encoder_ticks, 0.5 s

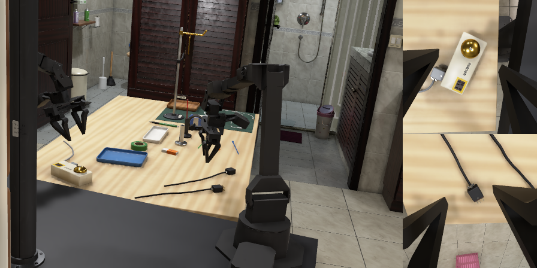R joints 34 12 100 -1 63 101, 404 -241 923, 7 2 -100, 92 39 8, 50. L joints 48 0 112 16 53 121, 290 149 954, 2 -34 -94, -99 15 -8, 66. Camera -1058 -555 1447, 93 22 -29, 26 -96 10
2437,2186,3191,2033,2767,3203,50,2594,2051,3325,2228,2646,3420,66

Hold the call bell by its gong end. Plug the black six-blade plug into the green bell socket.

2505,2252,3200,1829,2731,3168,50,2608,2167,3275,2229,2668,3320,66
